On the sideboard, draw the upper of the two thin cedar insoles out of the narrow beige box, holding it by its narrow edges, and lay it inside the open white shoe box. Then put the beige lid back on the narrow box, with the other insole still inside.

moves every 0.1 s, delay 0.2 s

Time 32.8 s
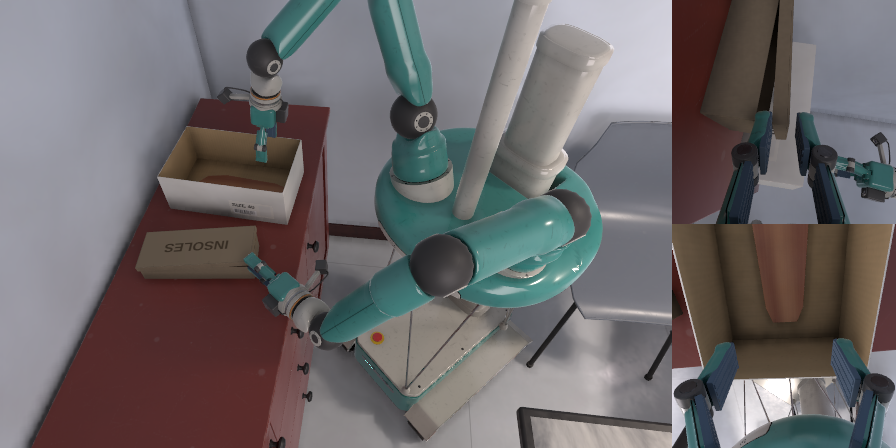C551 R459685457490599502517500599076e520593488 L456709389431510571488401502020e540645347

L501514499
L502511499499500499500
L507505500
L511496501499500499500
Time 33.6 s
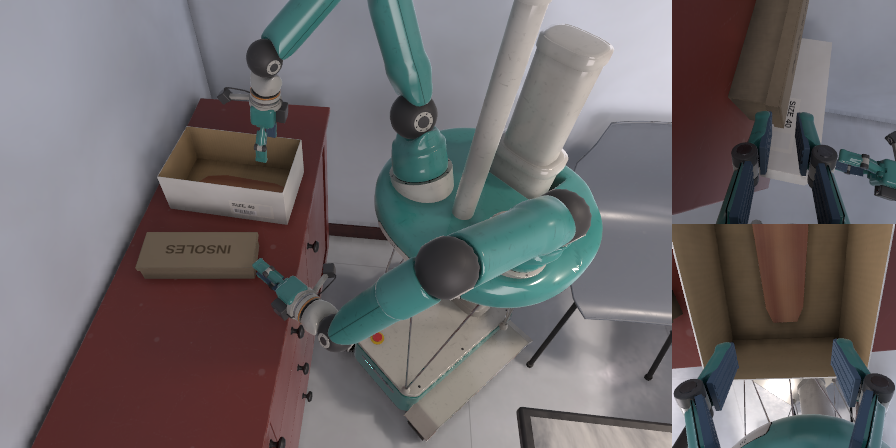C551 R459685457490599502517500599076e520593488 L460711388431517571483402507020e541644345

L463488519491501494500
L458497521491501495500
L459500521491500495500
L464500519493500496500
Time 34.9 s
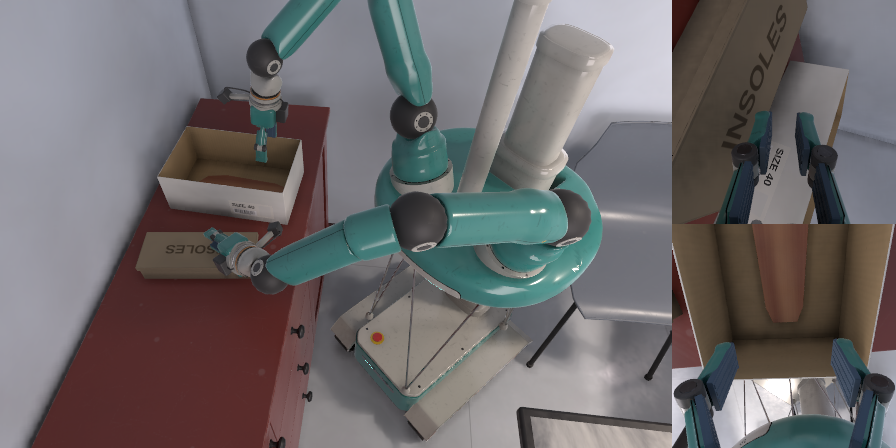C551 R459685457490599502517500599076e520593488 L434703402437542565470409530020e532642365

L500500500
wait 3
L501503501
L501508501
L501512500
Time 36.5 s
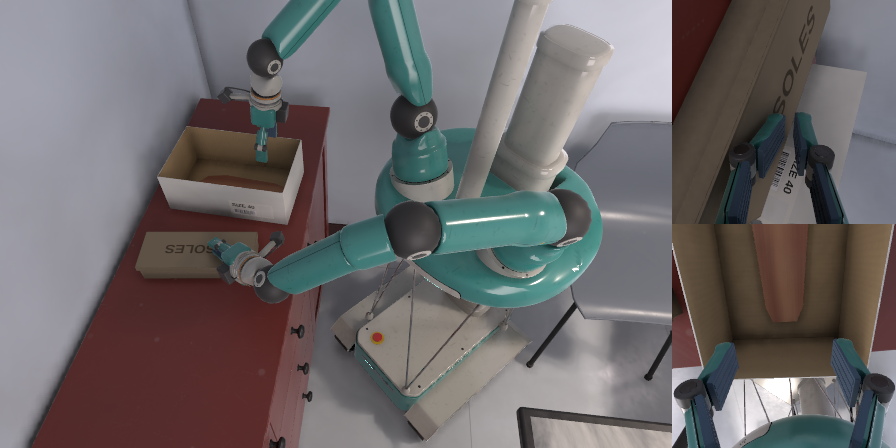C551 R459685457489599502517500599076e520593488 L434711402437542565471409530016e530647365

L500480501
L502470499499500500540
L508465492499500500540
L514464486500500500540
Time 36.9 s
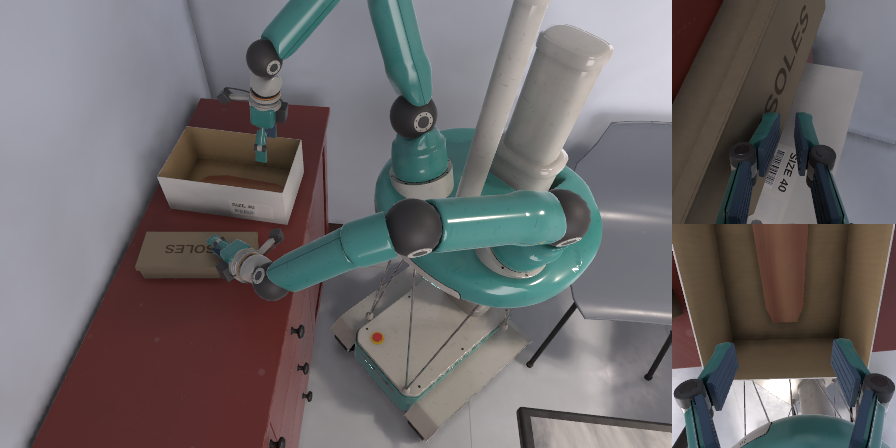C551 R459685457490599502517500599076e520593488 L434708402437542565470409530018e531644365

L517469483501500500540
L516476484500500500540
L512484488500500500540
L507489493500501500537
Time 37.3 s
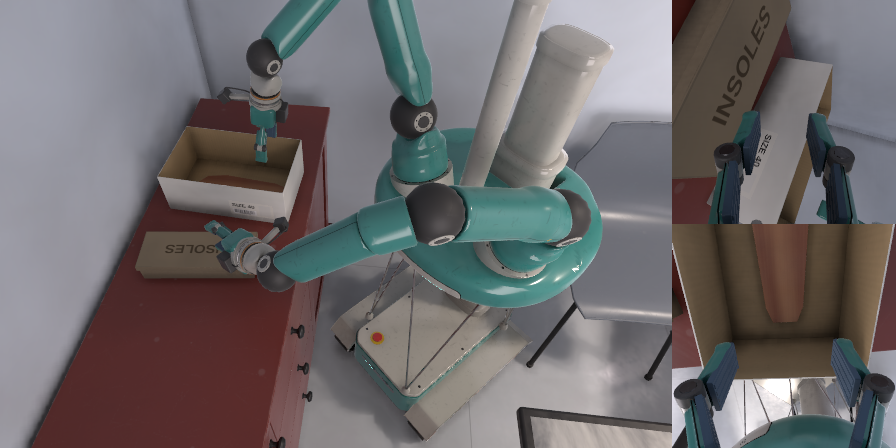C551 R459685457490599502517500599076e520593488 L439693397437542565470409530045e538632362

L503495497
hold
hold
hold
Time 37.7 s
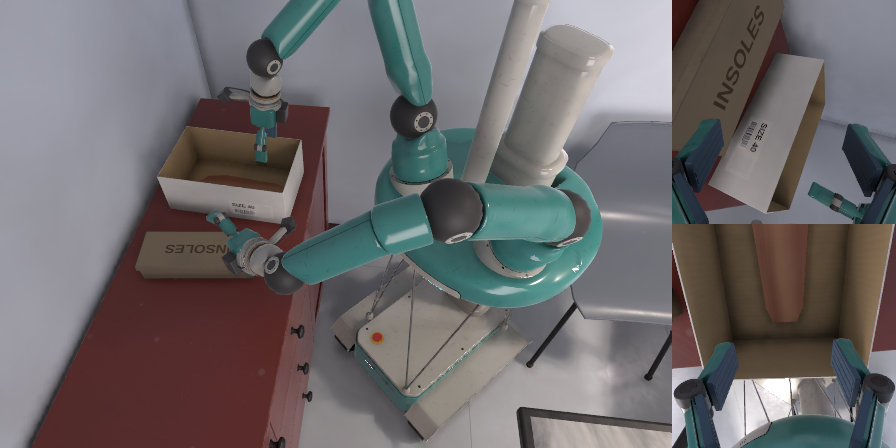C551 R459685457490599502517500599076e520593488 L442689393437542565470409530096e541628360

hold
hold
hold
hold
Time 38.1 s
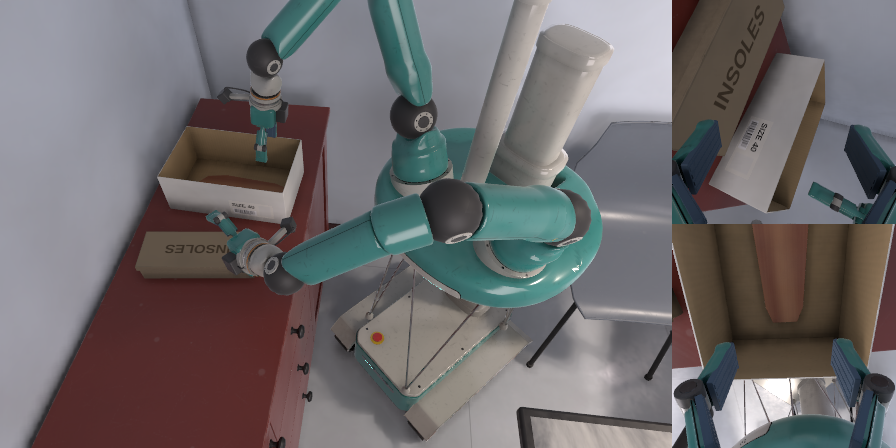C551 R459685457490599502517500599076e520593488 L442689393437542565470409530096e541628359

hold
hold
hold
hold
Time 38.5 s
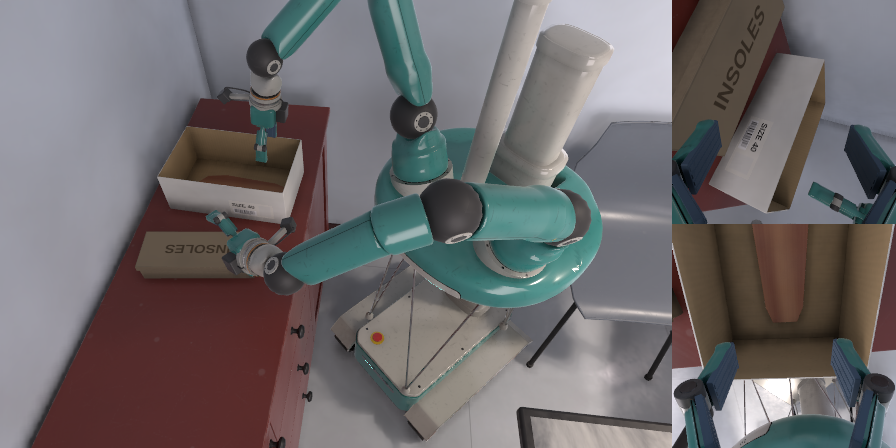C551 R459685457490599502517500599076e520593488 L442689393437542565470409530096e541628359

done
